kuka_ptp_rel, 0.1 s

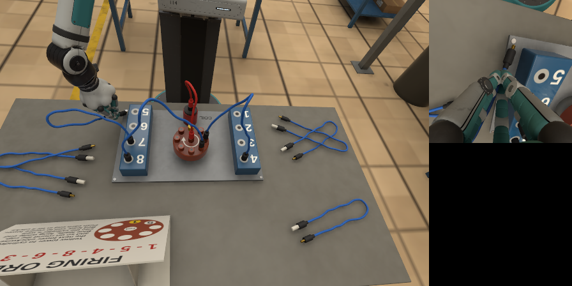R joints 28 50 93 7 48 -85, 534 -224 869, -12 17 -98, 62 78 6, 5, tips 0 -8 151, 9 -2 151, 5 9 152, -5 12 152, -10 -4 152. Torso joints 755. Base. Camera 1055 63 1537, -54 9 -84, -2 99 12

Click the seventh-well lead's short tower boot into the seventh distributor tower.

PTP_REL {A1 0.00, A2 -1.53, A3 1.05, A4 -0.14, A5 -0.25, A6 2.13}
GRIP(11.6)
SET_thumb({thumb_x 0.0, thumb_y 2.2, thumb_z -1.4})
SET_index({index_x -2.9, index_y 1.8, index_z -1.3})
SET_middle({middle_x -1.6, middle_y -2.5, middle_z -2.3})
SET_ring({ring_x 2.2, ring_y -3.4, ring_z -2.2})
SET_little({little_x 2.7, little_y 1.4, little_z -2.2})
